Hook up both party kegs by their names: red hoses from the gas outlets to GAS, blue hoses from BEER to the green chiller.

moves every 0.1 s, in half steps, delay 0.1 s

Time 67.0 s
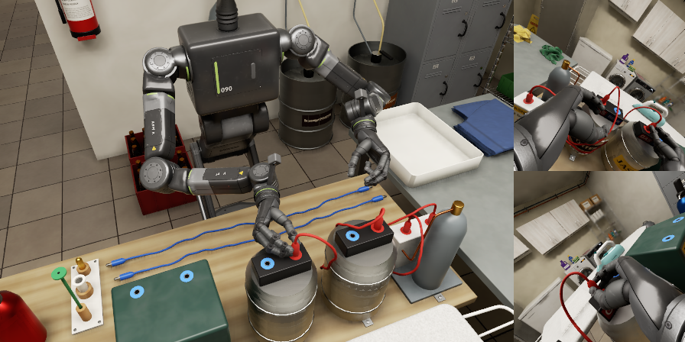C542 R512680386567516427429485432007t524540622i524564627m506560626r490543556l478542551e426690458 L558671433442536427422500562029t515476625i523431626m506432626r490460566l479461560e593689549

R513532500511498504500
R515532501508498507500
R516532503500496506500
R513534505497496501500
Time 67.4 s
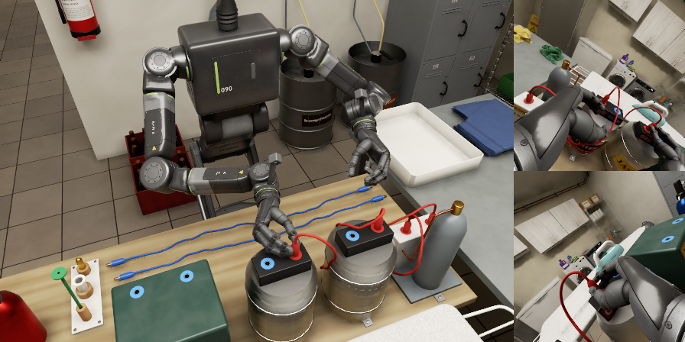C542 R512680386566518427429483432007t524540622i524564627m506560626r490543556l478542551e426690458 L558671433442536427422500562029t515476625i523431626m506432626r490460566l479461560e593689549

R511534506498496493500e502524518
R509526503506498489500e508524520
R509524499513498492500e510522519
R511522498518498502500
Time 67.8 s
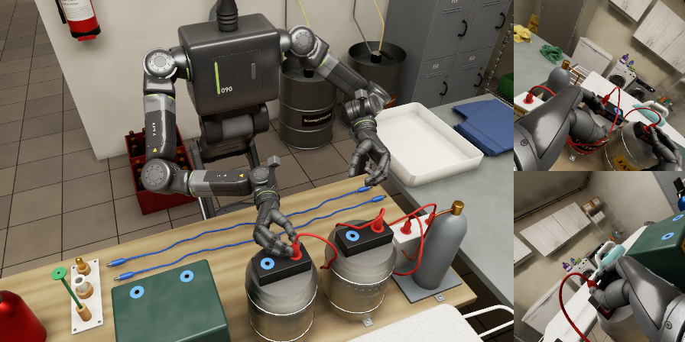C542 R512681387567514427428486432007t523540622i524564627m506560626r490543556l478542551e426693460 L558671433442536427422500562029t515476625i523431626m506432626r490460566l479461560e593689549

R513522498516498508500
R513524498508498507500
R513526500501498503500
R510526501500498500500
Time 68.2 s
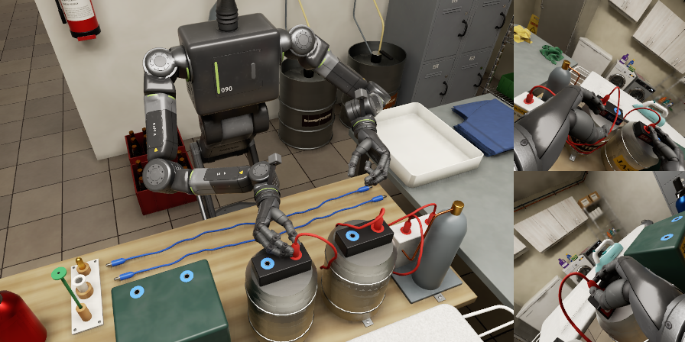C542 R512680387566518428429486431007t523540622i524564627m506560626r490543556l478542551e427693460 L558671433442536427422500562029t515476625i523431626m506432626r490460566l479461560e593689549

hold
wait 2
R508518501
R504510499
R501502498
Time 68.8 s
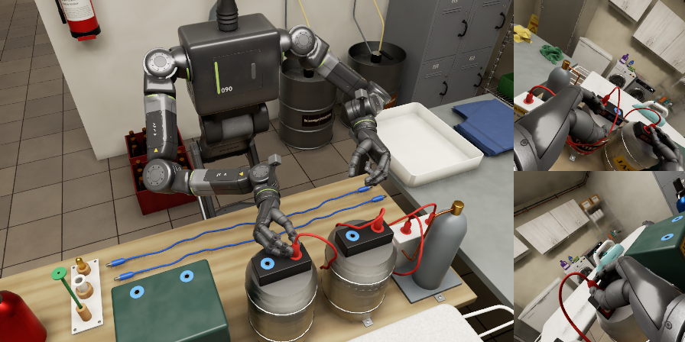C542 R512680387567517427429485431007t523540622i524564627m506560626r490543556l478542551e426693461 L558671433442536427422500562029t515476625i523431626m506432626r490460566l479461560e593689549

R498494499
R498490499
R500488500
hold
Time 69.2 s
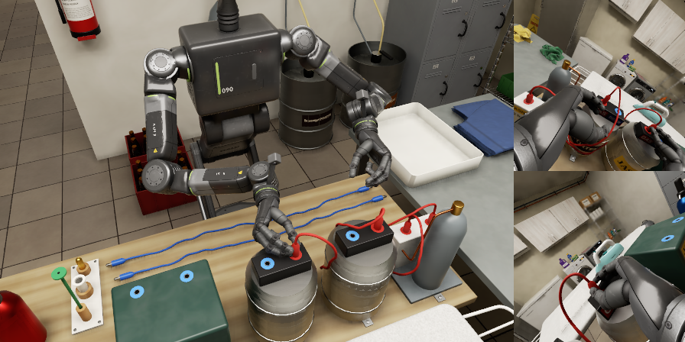C542 R512680387567519428429486431007t521539622i523563627m505560626r490543556l478542551e426693460 L559672432442536427422500562029t515476625i523431626m506432626r490460566l479461560e593689549

hold
R502500501t501530484i497476491m500481490 L500500511501502496500
R501508503t500511496i499492498m500493497 L503504522505504491500
Rt500499500i500501500m500501500 L505508534507504486500
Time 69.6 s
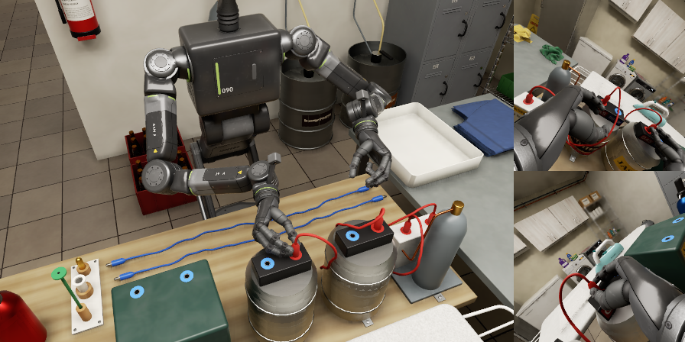C542 R512680386567519428429486431007t522539622i524563627m506559626r490543556l478542551e426693461 L559672433442537428422500563029t515476625i523431626m506432626r490460566l479461560e595687550

Rt499499500i499501500m499501500 L506512538510504482500
R499502504t499498500i499501500m499501500 L506514542512506479500
R493498508t499498500i499501500m500502500 L507514547515508476500
R480494521t498494500i499504499m500505499r500499501l500499501e477502500 L508514549515508476500
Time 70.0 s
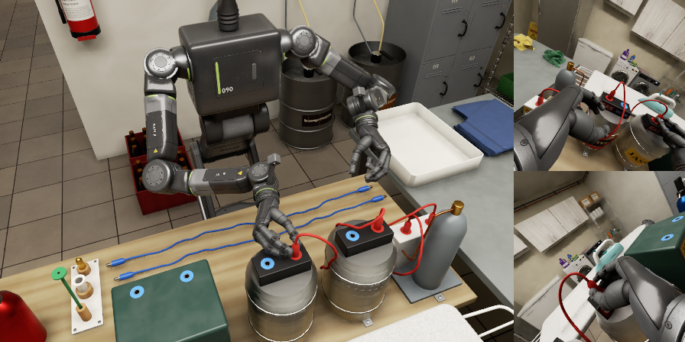C542 R512681387567519428429487431013t522537623i524566628m505562627r490543556l478542551e425694461 L560675440445549432424505565029t515476625i523431626m506432626r490460566l479461560e599681557

R464490536t496490501i500506498m501509499r500499502e459504502 L507514551515508476500
R439484553501498504500t495490501i500503498m501506499r500498506l501498505 L507516551515506476500
R421482561502494511500t496493501i501500499m501502500r500499504l501499504 L507514551515508476500
R408488563505490523500t497497501l501498504e394492511 L511516548515508476500
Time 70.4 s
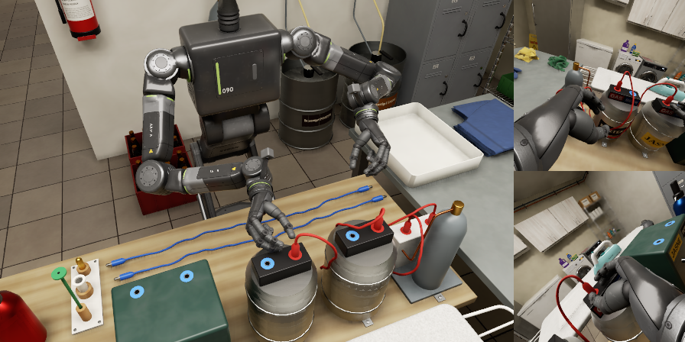C542 R505679394567520429430486430028t517527624i523571626m506570625r490541560l478540554e414695462 L563679450451564440429510569029t515476625i523431626m506432626r490460566l479461560e604673564

R405496560506486530500r500498503l501499503e384476510 L513518543515508476500
R406502556509486535500r500498503e382464511 L515522537515506476500
R405506553510484537500r500499503l500500502e380454517 L520526533516506474500
R405510551509484539500r500500502e382446522 L523528531516508474500
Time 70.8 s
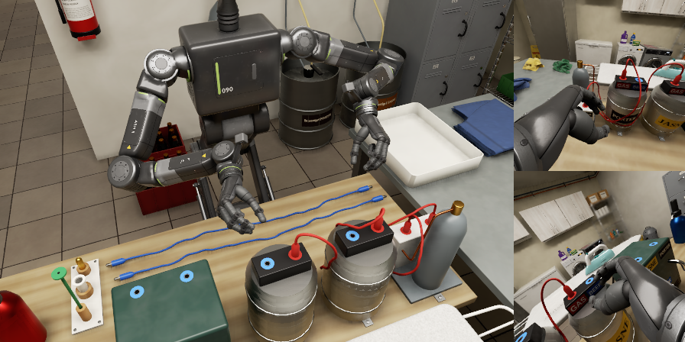C542 R489679404568534435438478424029t515525624i524569625m506569626r490539563l479539557e398691464 L565682458458575448434514573029t515476625i523431626m506432626r490460566l479461560e606666569

R408512544509482539500l500500501e385438525 L524532530513508475500
R413518529509482539500r500501501l500500501e394432528 L524534528513508475500
R418526509509484539500r500501501e405426530 L524538528515506476500
R418534497510484537500 L526540528515506476500
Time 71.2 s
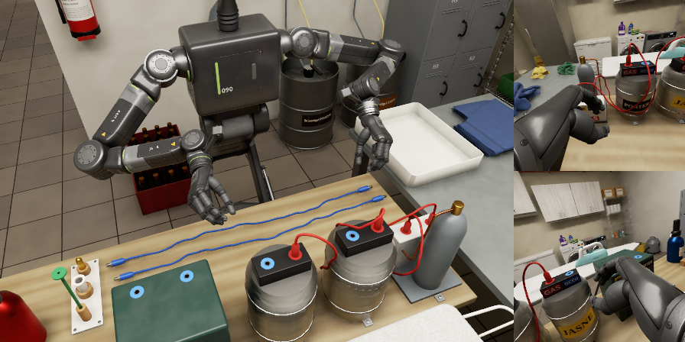C542 R472682413563555445454469417029t515525624i524569625m506569626r490539565l479539559e376680468 L570689464470585457440518578029t515476625i523431626m506432626r490460566l479461560e607660574

R413536493510484537500 L524544528515506476500
R406538496509482539500 L524546528515508476500
R401538503509482539500 L522546529515508476500
R399540511511484540500 L523548531515508476500
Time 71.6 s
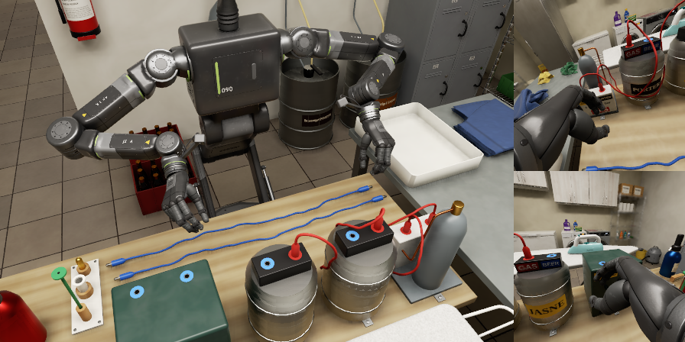C542 R453690413551574456475464410029t515525624i524569625m506569626r490540566l479539559e357661479 L576699470484593468448519583029t515476625i523431626m506432626r490460566l479461560e607656577

R400540518511484540500 L520550533515506476500
R405542524509484539500 L521550531515506476500
R410542528510484537500 L518550532515506476500
R415542531510484537500 L518550532513506475500
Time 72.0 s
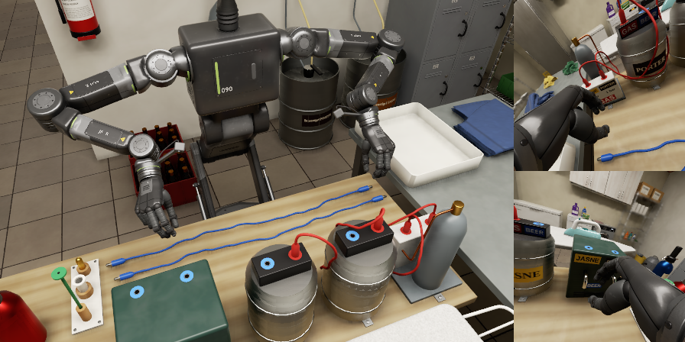C542 R436698417536587465492466406029t515525624i524569625m506569626r490540566l479539559e350649488 L580707476496597477454519587029t515476625i523431626m506432626r490460566l479461560e607655579

R419542531509484539500 L516550533512506477500
R424546524509482539500 L515548531512506479500
R425550514510484537500 L515550529514506479500
R430560501510484537500 L519552524513506481500
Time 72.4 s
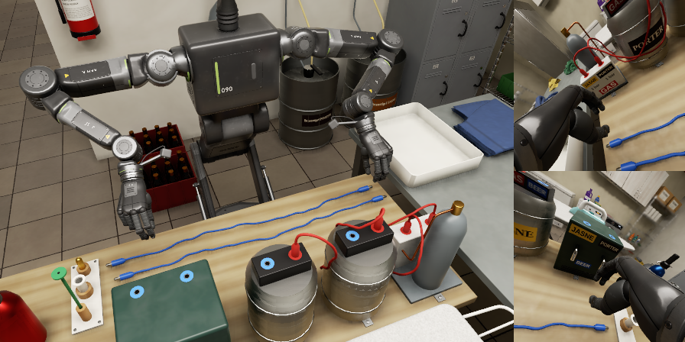C542 R419707423516595474510472405029t515525624i524569625m506569626r490540566l479539559e346637496 L584717483511598485460518590029t515476625i523431626m506432626r490460566l479461560e606656580

R432572489510484537500 L523556519513506481500
R438580478509484535500 L522552510510504484500
R441582475510486533500 L520546503507504487500
R456578476507490528500 L520536498505502491500
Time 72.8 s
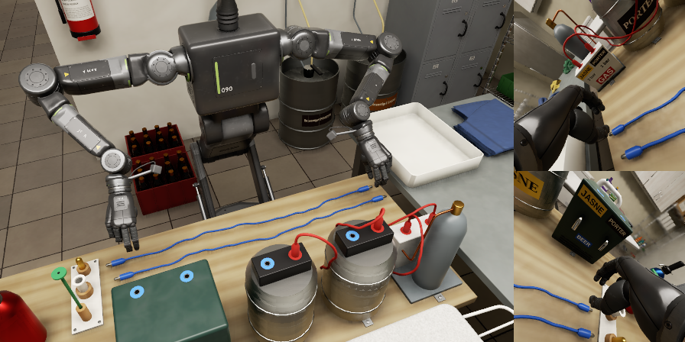C542 R405719422495598480526482405029t515525624i524569625m506569626r490540566l479539559e346637495 L588727487522597492466515593029t515476625i523431626m506432626r490460566l479461560e605660580

R470564477505492521500 L516530497504502495500
R485544482502494513500 L511520498503500497500
R491524488 L509514499
R498508495 L504506499501500498500
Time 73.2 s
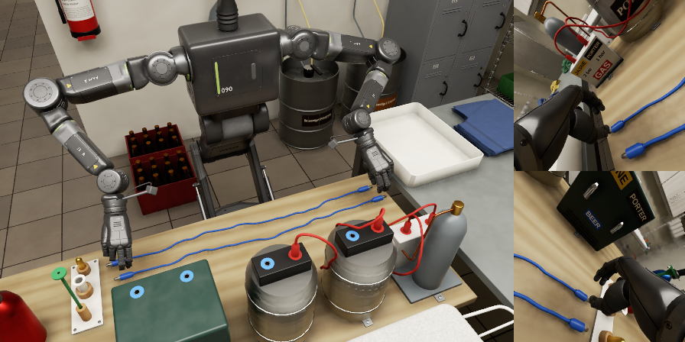C542 R398732418482597484534491406029t515525624i524569625m506569626r490540566l479539559e347645492 L591733487526596495468514594029t515476625i523431626m506432626r490460566l479461560e605663579

R501502498502500501500
hold
hold
L501498498
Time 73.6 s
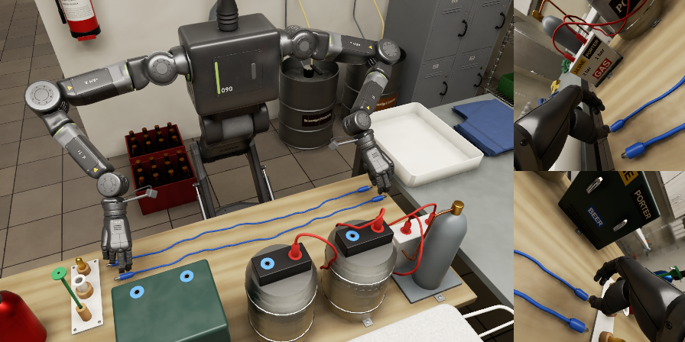C542 R397734418480597484535491407029t515525624i524569625m506569626r490540566l479539559e348646491 L592734487527596495468514594029t515476625i523431626m506432626r490460566l479461560e604664579

hold
hold
R503498499 L503500497
R503498497
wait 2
